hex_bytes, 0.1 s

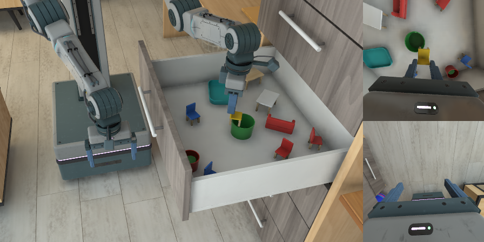R -176 806 722, 0 100 0, -96 0 -26, 110. L 162 655 797, 0 100 0, -23 0 -97, 33. Camera 1448, 2 67 74, 100 -3 0

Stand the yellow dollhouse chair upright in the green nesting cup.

8007FF8008008008000008297CB7FA8047F980ABB1
